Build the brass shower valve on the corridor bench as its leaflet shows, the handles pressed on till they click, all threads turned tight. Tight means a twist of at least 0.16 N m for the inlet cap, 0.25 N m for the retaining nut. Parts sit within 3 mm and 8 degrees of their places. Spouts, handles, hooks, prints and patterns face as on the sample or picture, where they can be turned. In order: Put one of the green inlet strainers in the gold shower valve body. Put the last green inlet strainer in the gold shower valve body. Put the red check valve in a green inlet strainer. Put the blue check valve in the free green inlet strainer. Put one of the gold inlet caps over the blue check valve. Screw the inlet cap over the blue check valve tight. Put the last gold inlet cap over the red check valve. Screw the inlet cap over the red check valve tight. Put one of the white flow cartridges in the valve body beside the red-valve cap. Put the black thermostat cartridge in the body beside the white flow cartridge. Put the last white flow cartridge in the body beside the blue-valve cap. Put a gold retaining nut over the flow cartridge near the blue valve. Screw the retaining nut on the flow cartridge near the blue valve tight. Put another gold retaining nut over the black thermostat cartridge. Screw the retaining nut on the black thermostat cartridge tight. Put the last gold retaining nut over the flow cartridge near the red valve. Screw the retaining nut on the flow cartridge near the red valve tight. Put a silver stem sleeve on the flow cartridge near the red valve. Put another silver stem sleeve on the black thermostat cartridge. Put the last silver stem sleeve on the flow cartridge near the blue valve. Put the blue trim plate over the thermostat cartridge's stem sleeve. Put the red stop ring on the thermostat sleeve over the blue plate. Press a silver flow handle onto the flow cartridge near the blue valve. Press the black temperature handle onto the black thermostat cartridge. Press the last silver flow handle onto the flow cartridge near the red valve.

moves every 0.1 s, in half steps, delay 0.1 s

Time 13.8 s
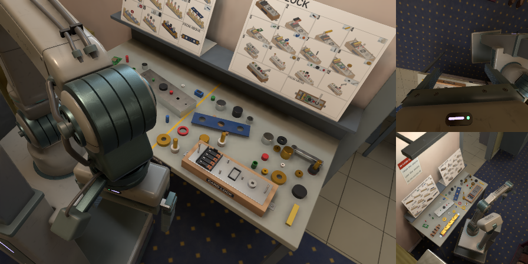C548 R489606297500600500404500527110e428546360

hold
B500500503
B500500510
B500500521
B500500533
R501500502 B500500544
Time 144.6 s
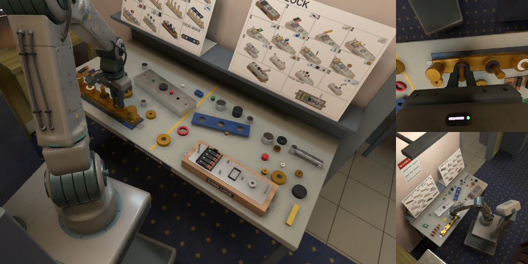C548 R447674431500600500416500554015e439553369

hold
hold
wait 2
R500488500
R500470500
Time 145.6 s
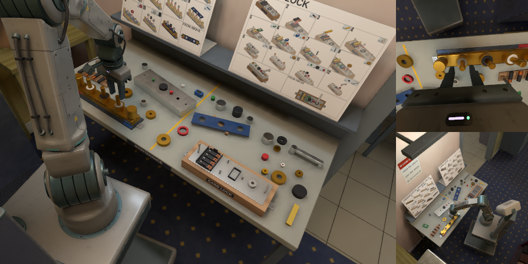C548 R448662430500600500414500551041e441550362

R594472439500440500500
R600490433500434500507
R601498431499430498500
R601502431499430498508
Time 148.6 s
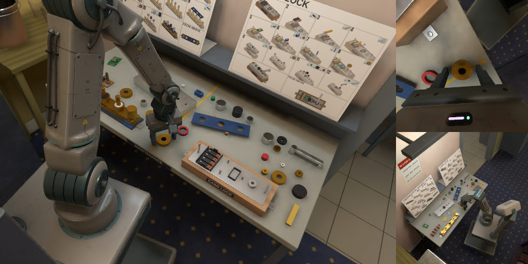C548 R491686401500600500411499454066e458553369

R500500500500500500460
R500500500500500500490
R500500500500500500490
R500500500500500500490
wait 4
R500486500
R500468500
R496438502500496500500
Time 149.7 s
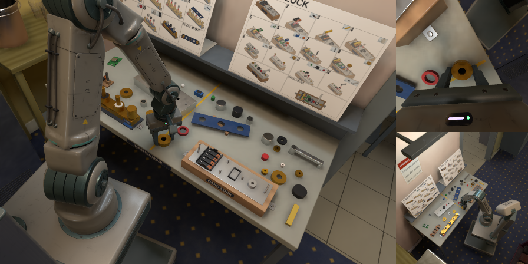C548 R491686401500600500411499454049e458553368

R491412505500488500500
R478396514500466500500
R462396526500442500500
R443422538500416500500
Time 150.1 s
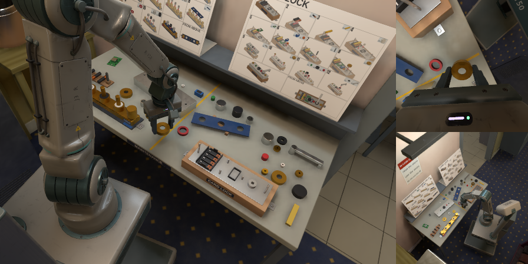C548 R489669403500600500417500444049e454547353

R431452545500400500500
R427478549500392500500
R427492549500390500500
R427500549500390500500
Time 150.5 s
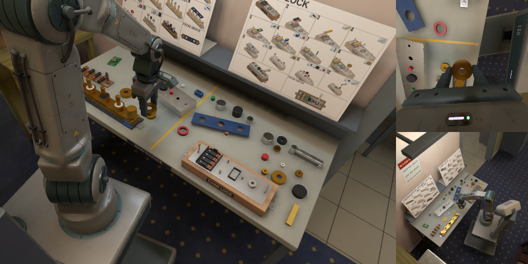C548 R476658411500600500469500405049e452546346

R427500549501390502500
R425502550499390503500
R427502549500390500500
R431506545500396500500
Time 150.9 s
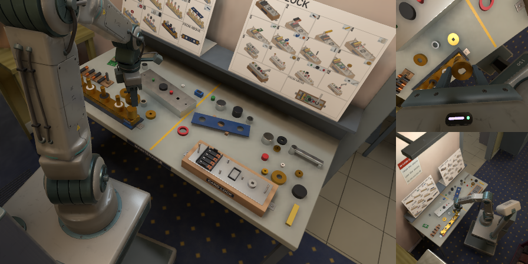C548 R461658421500600499546500411049e449547352

R437510539501406502500
R455516530501430502500e484510534
R472520520500456500500
R487514509500480500500
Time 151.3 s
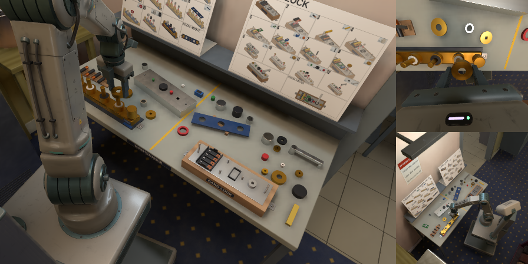C548 R449660430500600499590500457049e446549359

R497508504
hold
R499500498500500500500
hold
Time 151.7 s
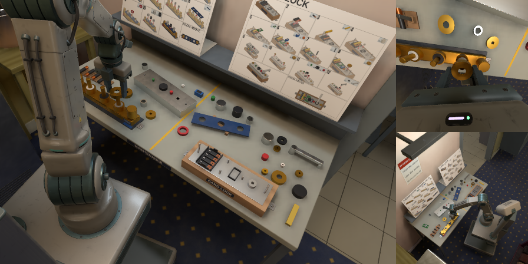C548 R447662431500600499594500466049e445550362

hold
hold
R502508499
R502520499
R500534500
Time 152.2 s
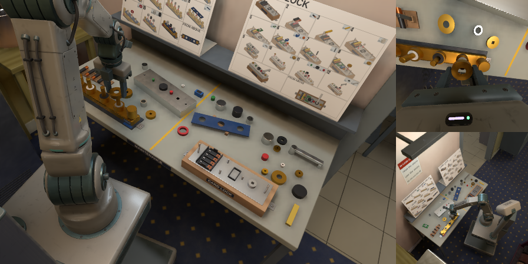C548 R447662431500600499594500466049e445550362

R500542500
R500542500
R500538500
R500528500
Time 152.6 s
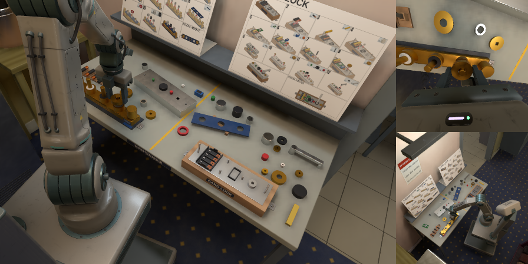C548 R447670431500600499594499466049e445552367

R500520500
hold
R500502500
hold
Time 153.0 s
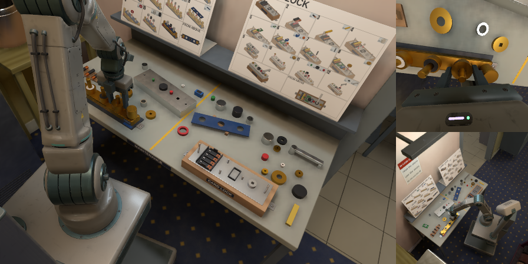C548 R447675431500600499594500466049e445553370

hold
R498500501500546500500
R498502501500594500500
R498502501500616500500
R498502501500618500500e473502501
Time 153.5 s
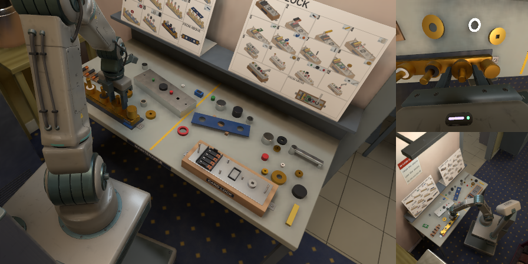C548 R447675431500600499579499439049e444553370

R498502501500620500500
R498502501500620500500
R498502501500618500500
R498502501500618500500
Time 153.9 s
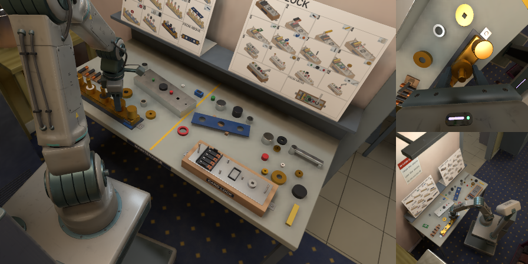C548 R447675431499600499507499400049e439553370

R498502501500620500500e466506500
R498502501500620500500
R498502501500620500500
R498502501500620500500
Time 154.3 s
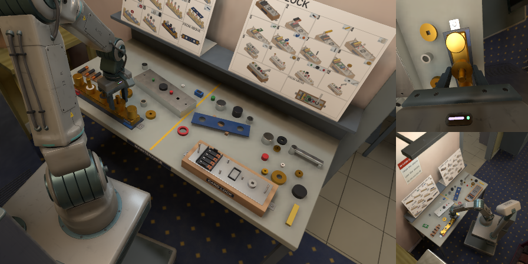C548 R447675430499600500430499428049e433554370

R498502501500618500500e462510502
R498502501500618500500
R498502501500620500500
R498502501500620500500
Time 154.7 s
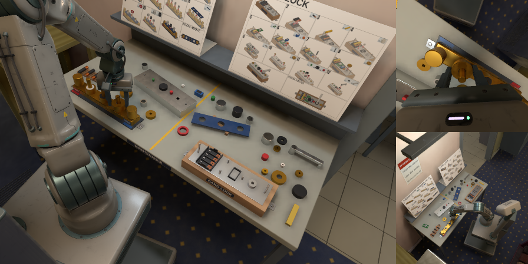C548 R447675430500600500400500504049e426556370

R498502501500618500500e451518506
R500502500500618500500
R500502500500620500500
R500502500500620500500e443530508
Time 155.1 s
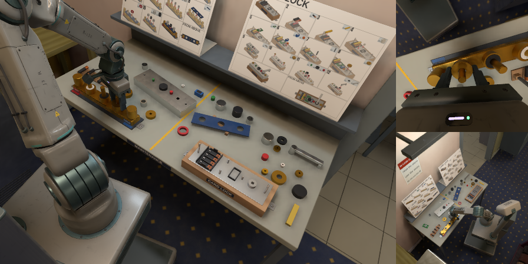C548 R447675430500600500436500577049e417559371

R500502500500618500500
R500502500500618500500
R500502500500618500500e440542510
R500502500500618500500
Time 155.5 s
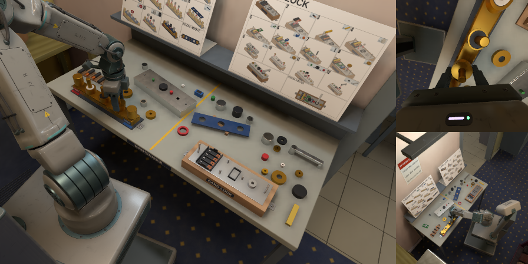C548 R447675430500600500515500599049e406565372

R500502500500620500500
R500502500500620500500
R500502500500618500500e446554514
R500502500500618500500
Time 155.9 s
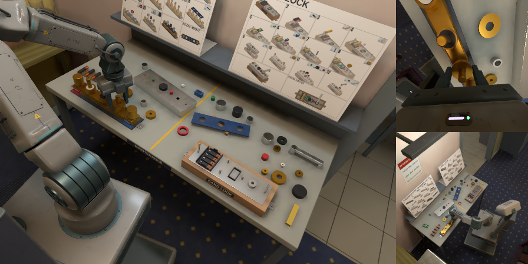C548 R447675431500600500584500554049e395574374

R500502500498618501500
R500502500498618501500
R500502500500618500500e462556514
R498502501500612500510
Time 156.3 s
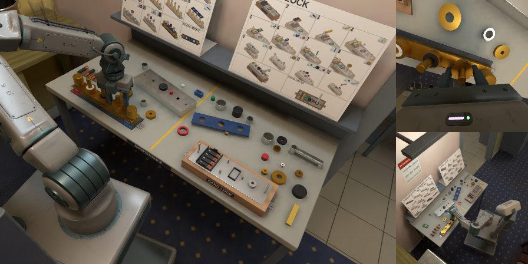C548 R447675431500600499596500473049e386584377

R498502501500572500509
R499502498500528500500
R502500499
R502500499500492500500
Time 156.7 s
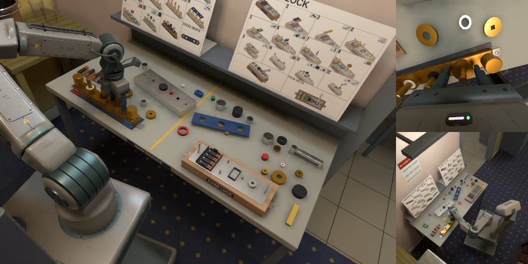C548 R447676431500600499570500428058e381591379

R503500501500454500500
R502500499500412500500e523464492
R500498500500386500500
R500500500500382500500
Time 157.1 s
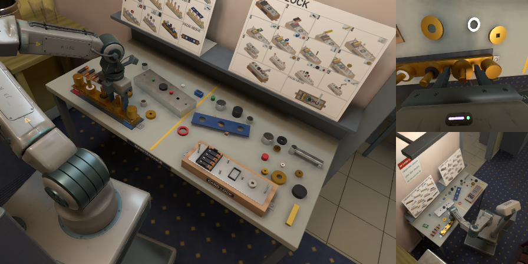C548 R447676431500600499588500453058e384587378

R500500500500382500500e539450488
R502500499500382500500
R500498500500382500500
R500498500500382500500e548452487
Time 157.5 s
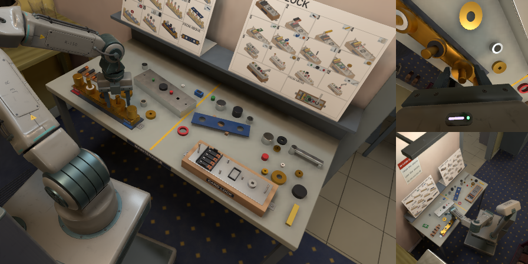C548 R447676431500600499594500534058e392577376

R500500500500382500500
R499500498500382500500
R500500500500382500500e554460491
R502498499500382500500
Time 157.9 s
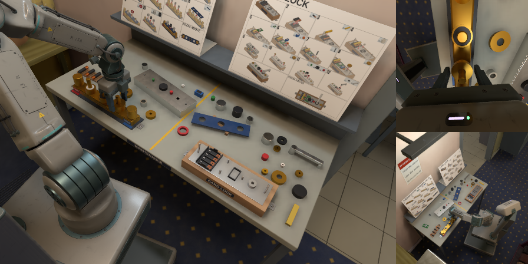C548 R447676431501600500537500593058e403567373

R500500500500382500500
R500500500500382500500e552472494
R500500500500382500500
R500500500498382501500
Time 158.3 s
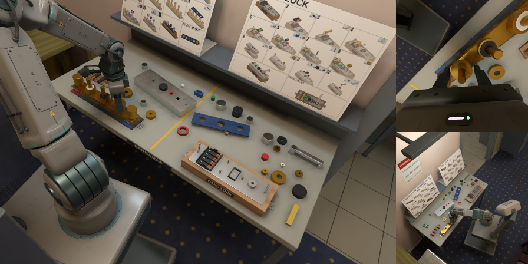C548 R447676431500600500446500584058e416559371

R502498499498382501500
R502498499500382500500e541486496
R499500498500382500500
R499500498500382500500
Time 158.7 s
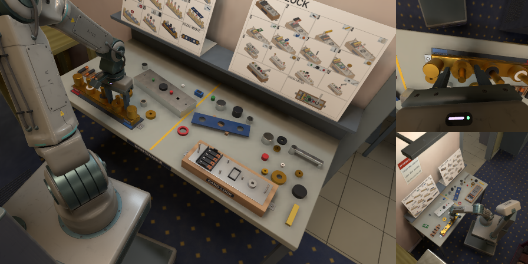C548 R447675431500600500404500526058e424557371

R500500500500382500500
R501498502500382500500e529492498
R500500500500382500500
R500500500500384500500
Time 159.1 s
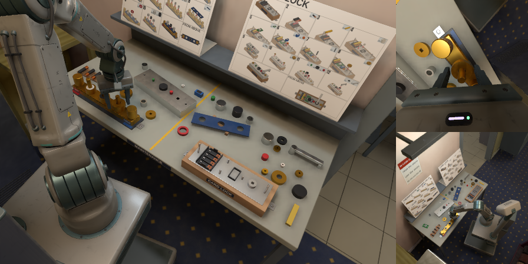C548 R447675431500600500416500446058e431555370

R502500499500384500500
R500500500500382500500
R500500500500382500500e522498499
R500498500500382500500
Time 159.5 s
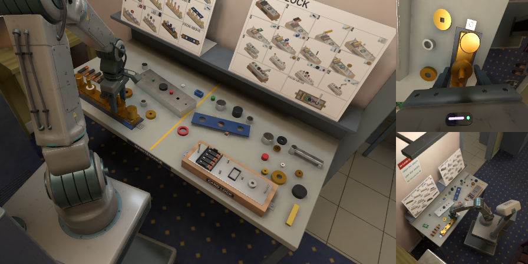C548 R447676431500600499484499401058e438554370

R500498500500382500500
R500500500500382500500
R502502499500382500500
R500500500500390500460e516498500
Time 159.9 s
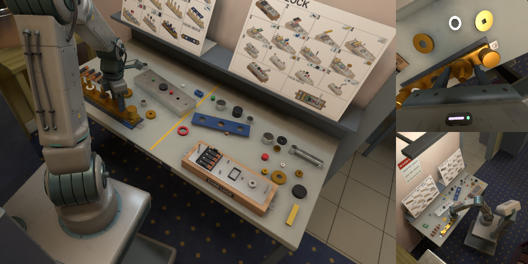C548 R447675431500600499563499422058e442553370

R500500500500428500460
R500500500500472500460
R500500500500496500490
R500500500500500500490
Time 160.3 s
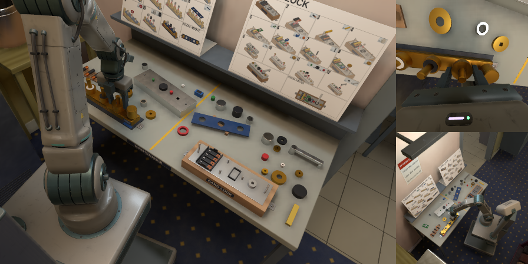C548 R447675431500600500594499465049e445553370

R500500500500500500490
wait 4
R500500500500548500500
R500500500500596500500
R500500500500620500500
R500500500500622500500e473502501
